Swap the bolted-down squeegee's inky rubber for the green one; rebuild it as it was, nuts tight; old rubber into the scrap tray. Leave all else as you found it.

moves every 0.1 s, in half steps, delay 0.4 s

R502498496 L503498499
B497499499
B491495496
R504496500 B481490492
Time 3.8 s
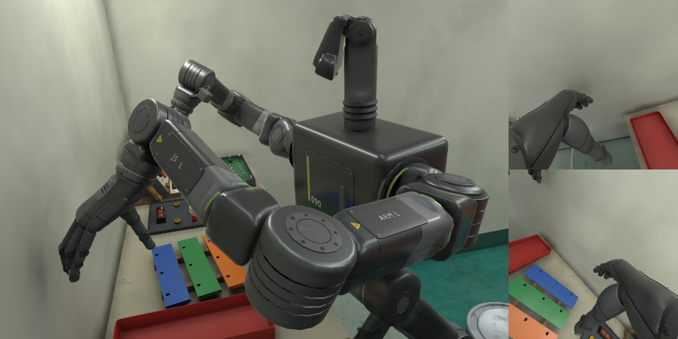C523 R440583472500600500411500455096t515488623i521606624m504606625r487607622l472604602e480570551 L436586378500600500589500546096t515512623i521394624m504394625r487393622l472396602e507560330

B471484488
B462480484
B454476480
B448473477
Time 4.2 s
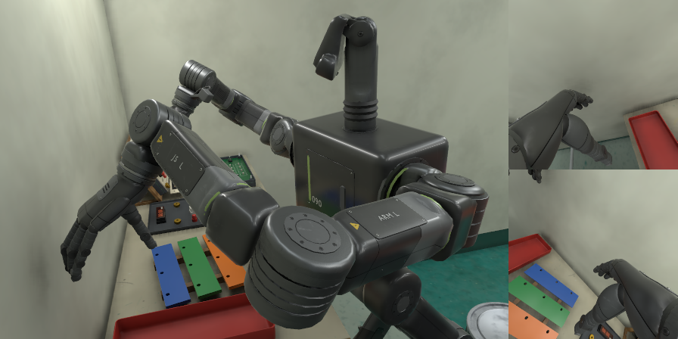C523 R441584474501600500411501455096t515488623i521606624m504606625r487607622l472604602e482570553 L437586380500600500589500545096t515512623i521394624m504394625r487393622l472396602e508560331

B443470475
B441469475
B438468474
L502498496 B438468474
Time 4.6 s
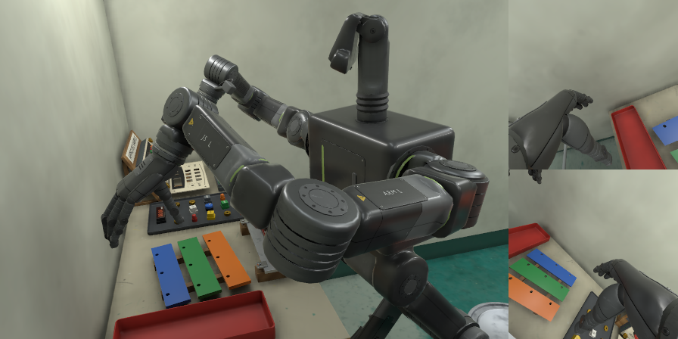C523 R455583496500600500408500460096t515488623i521606624m504606625r487607622l472604602e496571569 L446586402500600500591500540096t515512623i521394624m504394625r487393622l472396602e513560347

B440469474
B444471476
B449474477
B455477480
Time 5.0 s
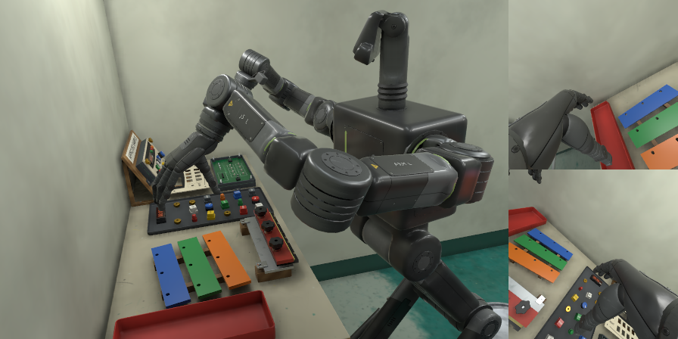C523 R477583526500600500406500467096t515488623i521606624m504606625r487607622l472604602e524570595 L461586433500600500594500533096t515512623i521394624m504394625r487393622l472396602e523560372

B462480483
B471484488
B480489492
B489495496
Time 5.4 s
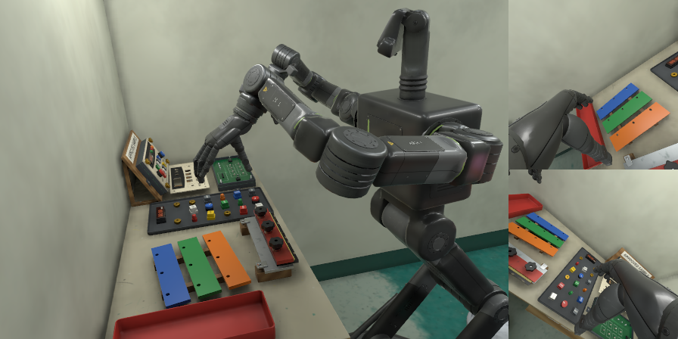C523 R500583552500600500404500474096t515488623i521606624m504606625r487607622l472604602e552569619 L478585460500600499596501527096t515512623i521394624m504394625r487393622l472396602e535560396

hold
hold
hold
hold
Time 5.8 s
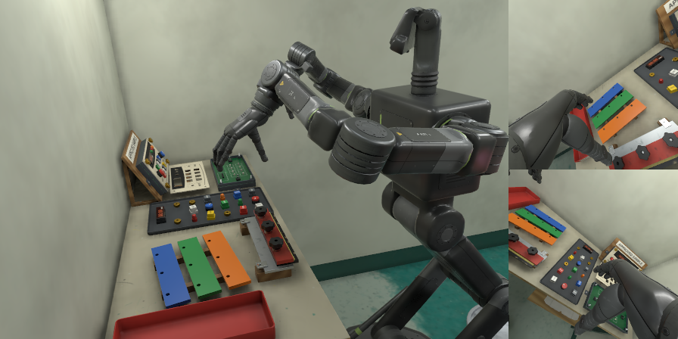C523 R512583564500600500403500477096t515488623i521606624m504606625r487607622l472604602e568569631 L486585473500600499597501524096t515512623i521394624m504394625r487393622l472396602e542561409

hold
hold
hold
hold
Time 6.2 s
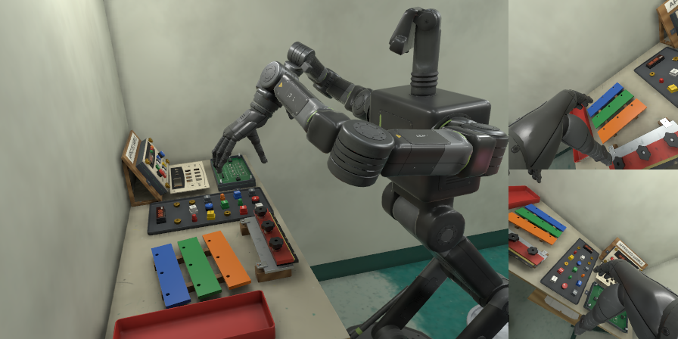C523 R511583563500600500403500477096t515488623i521606624m504606625r487607622l472604602e569569631 L485586472500600500597500524096t515512623i521394624m504394625r487393622l472396602e543561409

R500498496
hold
hold
Lm500502500
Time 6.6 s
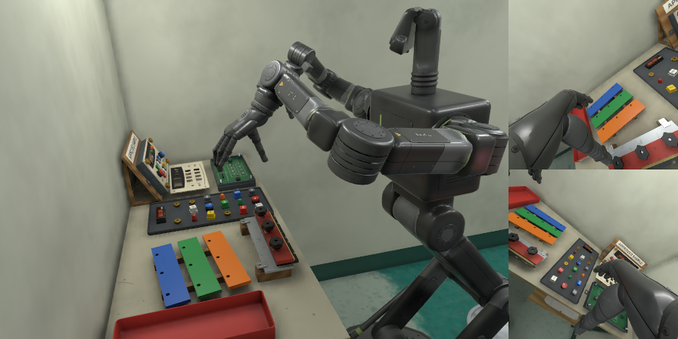C523 R512583564500600500403500477096t515488623i521606624m504606625r487607622l472604602e569570631 L486586473500600500597500523096t515512623i521394624m504394625r487393622l472396602e543560409

Li498500500m500519499r500511501l500502501
Li496500500m500544485r500542494l502524507
Li495500500m502555462r502563467l506554496
Lm502540457r503550448l507560468
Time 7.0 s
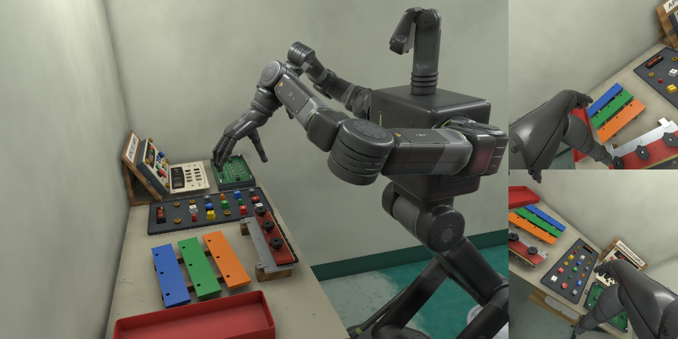C523 R511583564500600500403500477096t515488623i521606624m504606625r487607622l472604602e569570631 L486586473500600500597500524096t515512623i521394624m504394625r487393622l472396602e543560409

Li498500500m502517470l505537455
Ll501511465
Lm500501494l500500486
Lm500500495r500499495l500499494
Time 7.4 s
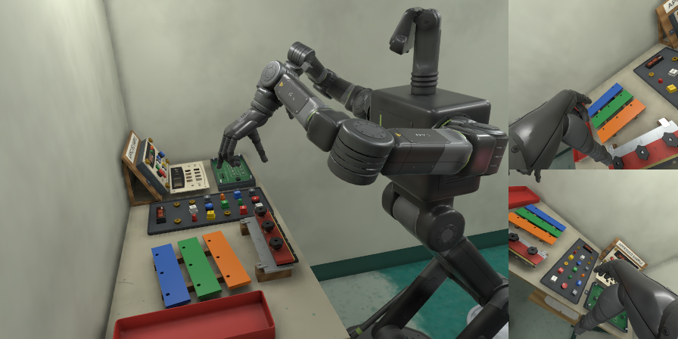C523 R511583564500600500403500477096t515488623i521606624m504606625r487607622l472604602e569570631 L486586473500600500597500524075t515512623i517395624m505448599r488451602l476439605e543560409

Rm500498500
Ri498500500m500481499r500489501l500498501 Lr500500498
Ri496500500m500456485r500458494l502476507 Lr500500499
Ri495500500m502445462r502437467l506446496
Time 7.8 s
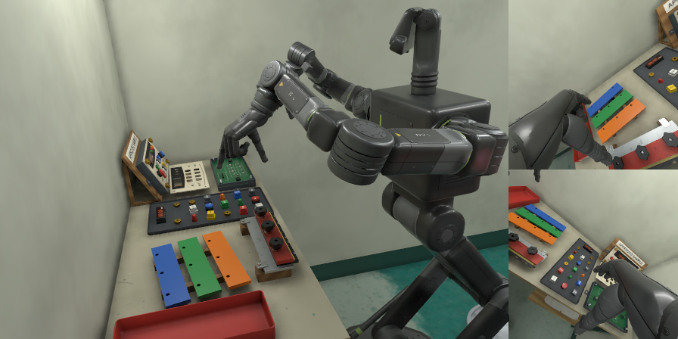C523 R511583564500600500403500477096t515488623i521606624m504606625r487607622l472604602e569570631 L486586473500600500597500524071t515512623i515395624m506457577r490461570l478462562e543560409

Rm502460457r503450448l507440468
Ri498500500m502483470l505463455
Rl501489465
Rm500499494l500500486
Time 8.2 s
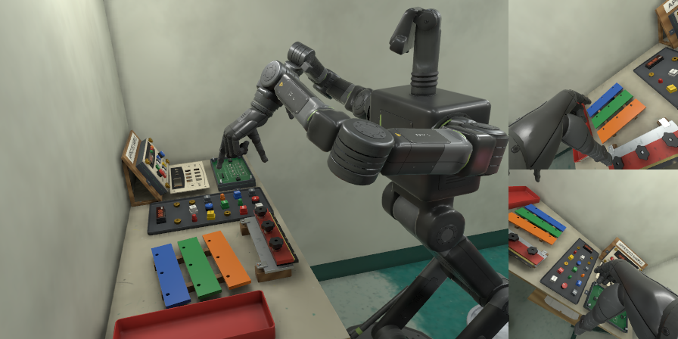C523 R511583564500600500403500477086t515488623i518605624m504571617r487576620l473588608e569570631 L486586473500600500597500524071t515512623i515394624m506457574r490460567l479461560e543560409

Rm500500495r500501495l500501494
hold
R500498496r500500498
R498500495498498499500r500500499
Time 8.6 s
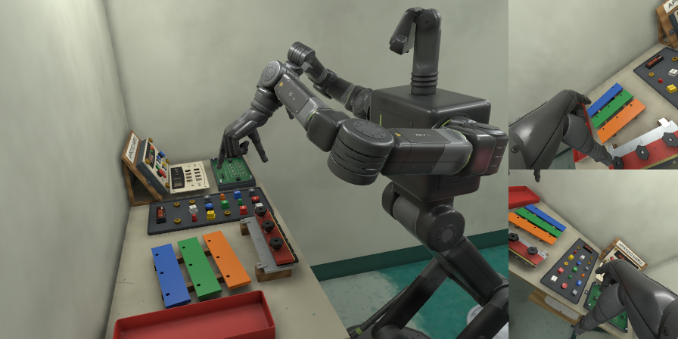C523 R511583564500600500403500477072t515488623i515605624m506543579r490539571l478538564e569570631 L486586473500600500597500524071t515512623i515394624m506457574r490460566l479461560e543560409

R495504493496498498500
R491508491494498499500
R487510489494496499500
R484512488494494499500
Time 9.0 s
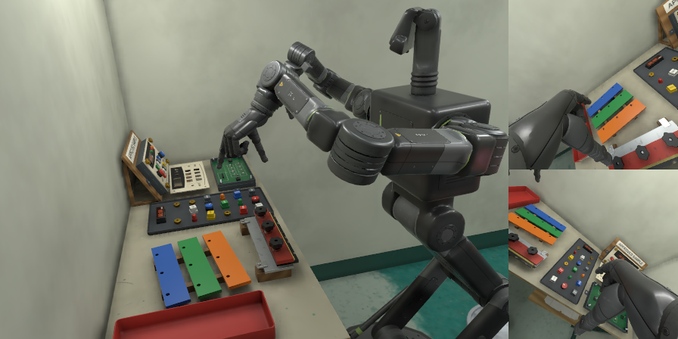C523 R511583563500600500403500477072t515488623i515606624m506543574r490540567l479539560e569570631 L486586473500600500597500524071t515512623i515394624m506457574r490460566l479461560e543560409

R483514485492494498500e492512498
R481518479492494498500
R478520476490492497500
R476520472490490497500e450564484
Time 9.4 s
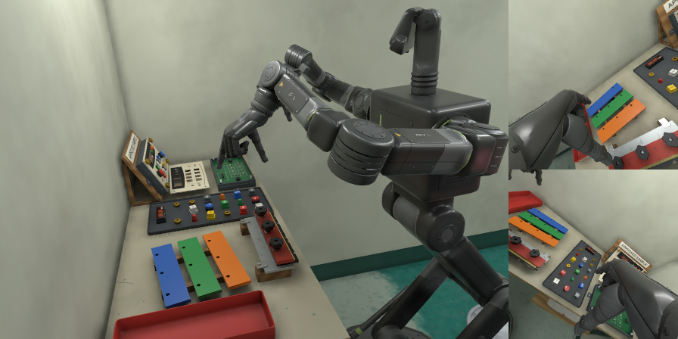C523 R509585562501600496403500474072t515488623i515606624m506543574r490540566l479539560e568573631 L486586473500600500597500524071t515512623i515394624m506457574r490460566l479461560e543560409

R473522469489490499500e451560487
R470524458491486500500e447548485
R469526455493486501500e466512488
R473528455494486499500e470510489
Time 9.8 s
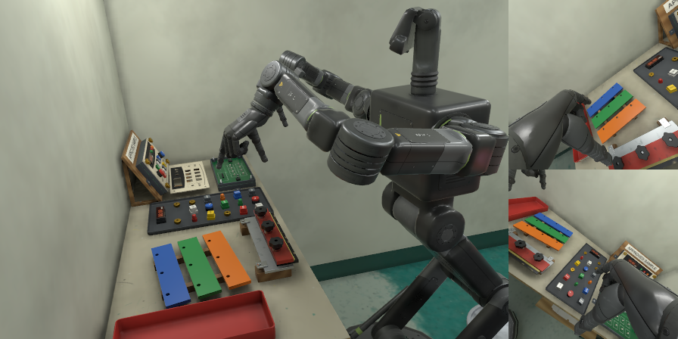C523 R505589559504599491405501470072t515488623i515606624m506543574r490540566l479539560e568570631 L486586473500600500597500523071t515512623i515394624m506457574r490460566l479461560e543560409

R476528454494486499500e469506487
R476526454496484500500e469504487
R476528454497484501500e470496488
R477530453499484502500e470494488
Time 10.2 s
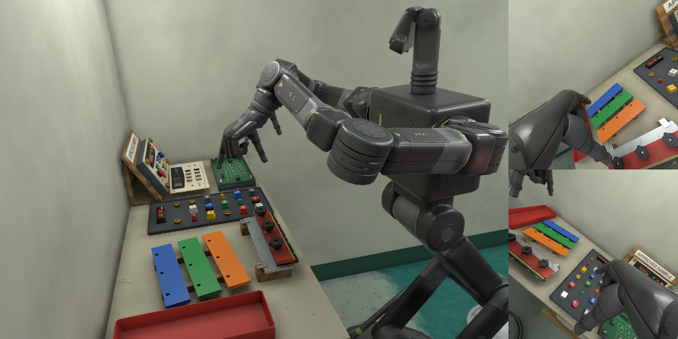C523 R500595552505599485407499462072t515488623i515606624m506543574r490540566l479539560e560579628 L485586473500600500597500523071t515512623i515394624m506457574r490460566l479461560e543560409

R478528455501486503500e468492484
R479530456503486504500e470488485
R480528459504486504500e471484486
R482526464504486504500e474480485
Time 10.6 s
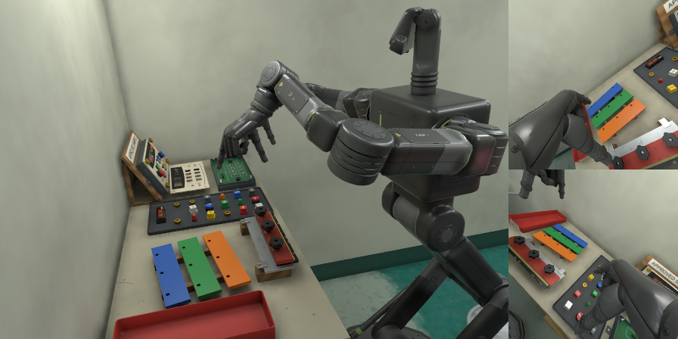C523 R494601542508598483413498451072t515488623i515606624m506543574r490540566l479539560e552580624 L486586473500600500597500524071t515512623i515394624m506457574r490460566l479461560e543560409

R484526470506488505500e476482486
R486524475508490506500e477476484
R486522479509490504500e479474488
R486520484509490504500e480472486
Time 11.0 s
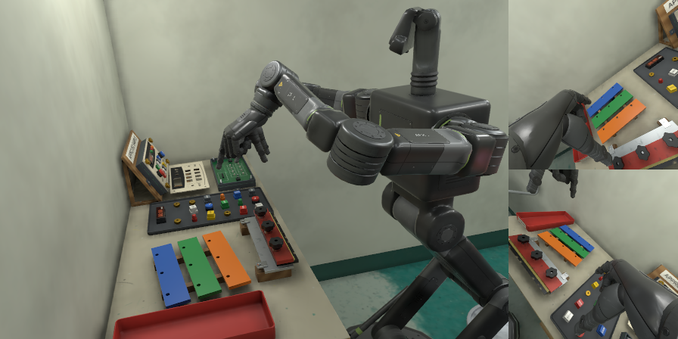C523 R490606535507599486417498444072t515488623i515606624m506543574r490540566l479539560e547578622 L485586473500600500597500524071t515512623i515394624m506457574r490460566l479461560e543560409

R487520491509492504500e483478489
R487514494508494506500e489478490 Le499500502
R490512497508496506500e493480492 Le499504502
R492510498506496505500e495482493
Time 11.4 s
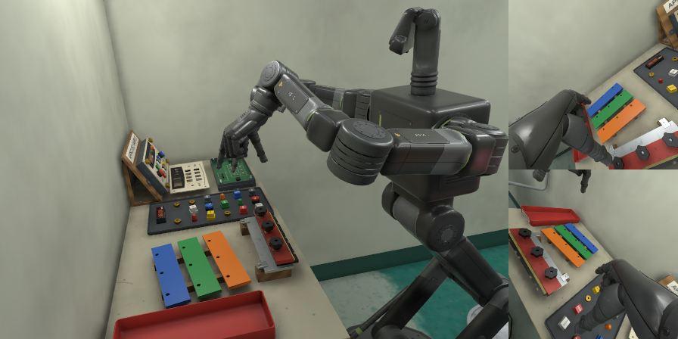C523 R486612530505600492422499437072t515488623i515606624m506543574r490540566l479539560e541572618 L486586473500600500597500524071t515512623i515394624m506457574r490460566l479461560e543561409

R494510499507496504500e496486496
R494504499e497486496
R498502499504498502500
R501500498
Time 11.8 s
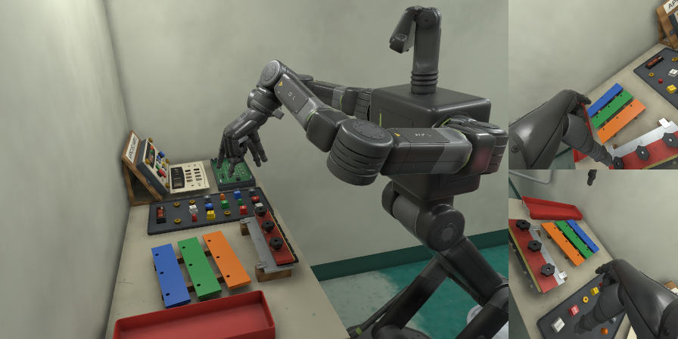C523 R484615530502600497424499435072t515488623i515606624m506543574r490540566l479539560e540569616 L485586473500600500597500524071t515512623i515394624m506457574r490460566l479461560e543560410

hold
hold
hold
hold
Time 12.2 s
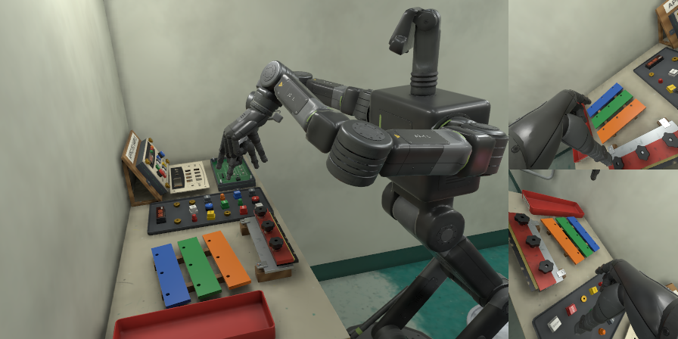C523 R482616530500600500425500433072t515488623i515606624m506543574r490540566l479539560e539566615 L485586473500600500597500523071t515512623i515394624m506457574r490460566l479461560e543561410

R504496497
R505494498
hold
R504496497
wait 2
R508502488500522500500t500502501i500498501 L511516492500520500500t500498501i500502501
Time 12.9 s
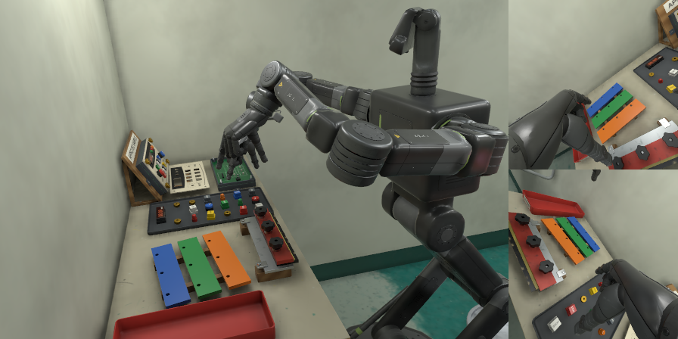C523 R483616530500600500425500433072t515488623i515606624m506543574r490540566l479539560e539566615 L485586473500600500597500523071t515512623i515394624m506457574r490460566l479461560e543561410

R513508478500548500500t500507502i500493502 L521534486500540500500t500493502i500507502
R521512463502574501500t500512501i500488501e453500459 L527550478500556500500t500488501i500512501e530542430
R520512454502588501500t500513500i500489500 L530552475502562501500t500487500i500511500
R523514449500600500500t500509500i500492499 L533560474502572501500t500490500i499508499
R523516449500604500500t500505500i499491499e414480386 L536568473502578501500i499509500
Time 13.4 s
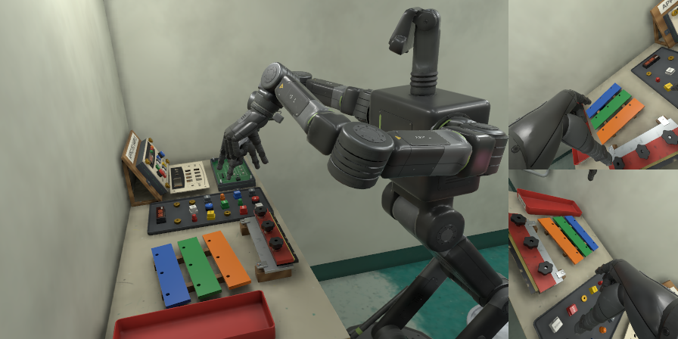C523 R483617529501600500420500440070t515489623i515604624m506543574r490540566l479539560e538566615 L486588472500600499599500516070t515511623i515396624m506457574r490460566l479461560e543562409

R524516452500604500500i499488500e420474369 L536568473500580500500t500496499i500512500
R524516452502606501500t500502498i500494500e428480357 L538570474500582500500t500491500
R527516451502606501500t500508499i500495500e444470352 L538568474500582500500t500490500i500504500
R527518451503604499500t500507500i500499500e464452348 L536570473502580501500t500498500i500504500
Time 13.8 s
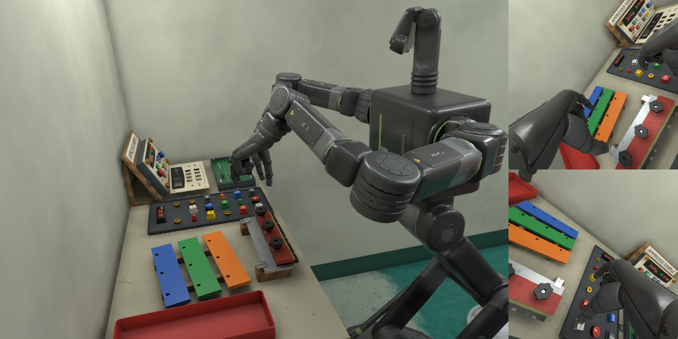C523 R487620521501600500400501495048t515504627i515590625m506543574r490540566l479539560e527565603 L492599468500600500596500473047t515496625i515410625m506457574r490460566l479461560e550571395

R526516453503604499500t500509500i501488499m500500499r500500499l500500499e485434356 L533564474502576501500t501486498i502518497m500500498r500500498l500500498
R524514456500600500500t500501500i500499500m501500500r500501500l501500500e500438366 L531560478500570500500t500499500i500501500m500499500r499500500l501500500
R521510463500584500500t500504500i500501500m500500501e510448391 L527550482500562500500t500499500m500500501r500500501
R513508473500564500500t500502500m500500501e513462419 L521542488500550500500i499491501r500500501l500500501
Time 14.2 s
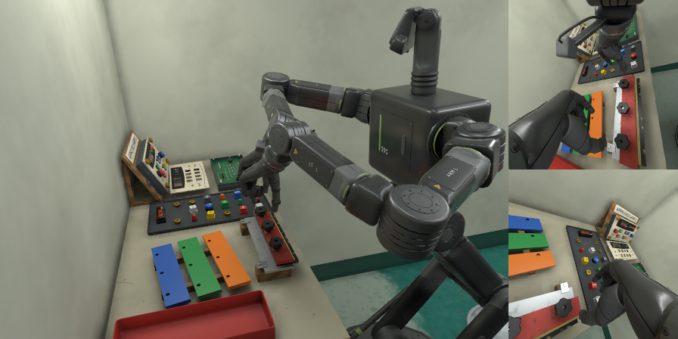C523 R492623511500600500420500560038t515509624i515580625m506543574r490540566l479539560e513561577 L499613463500600500568500427034t515488625i515421626m506457574r490460566l479461560e559583385

R509504487500538500500e510478453 L514524494500532500500
R504500496
Rr500499500 Li500499500
hold
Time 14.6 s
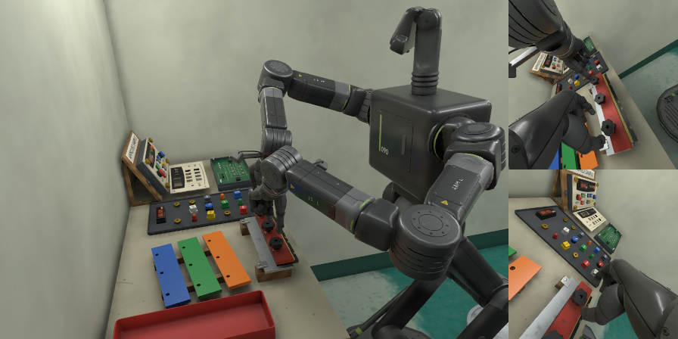C523 R496626503500600500468500595032t515514624i515577625m506543575r490541566l479539560e513549551 L504624458500600501530501405029t515484625i515424625m506456574r490460566l479461560e563591382

hold
hold
hold
R502500505
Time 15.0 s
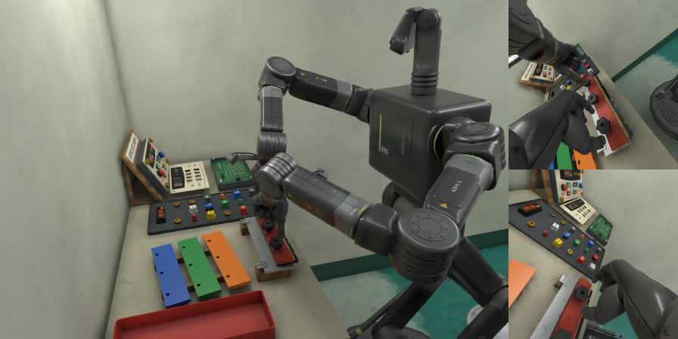C523 R496627502500600500480500598031t515515624i515578625m506543575r490540566l479539560e514546545 L505627458500600501520500402030t515485625i515422625m506457575r490460566l478461560e563593383

L503496504
hold
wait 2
R498520504 L498522504
R496542507 L497544505
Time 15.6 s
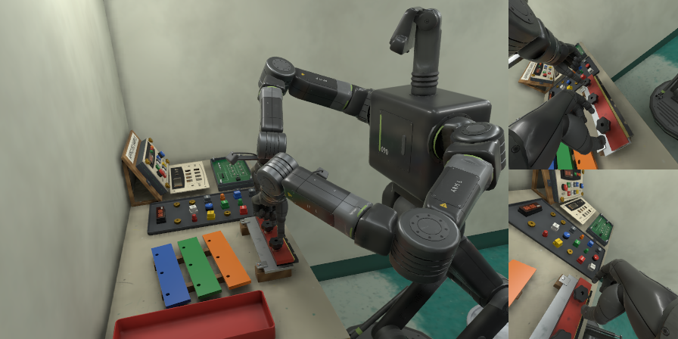C523 R496627502500600500480500598031t515515624i515578625m506543575r490540566l479539560e514546546 L505627458500600500520500402030t515485625i515422625m506457575r490460566l478461560e563593383

R497558505 L497558505
R498556504 L499556502
R502546501 L502546501
R504532502 L504534502
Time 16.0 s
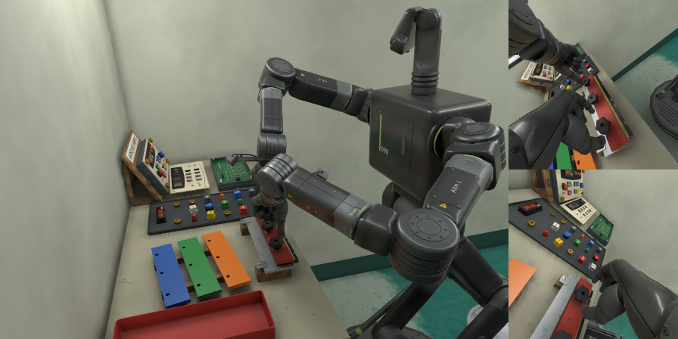C523 R496629502500600500480500598031t515515624i515578625m506543575r490540566l479539560e514547546 L505629458500600500520500402030t515485625i515422625m506457575r490460566l478461560e563593383

R504516502 L504518502
hold
L502504501
hold
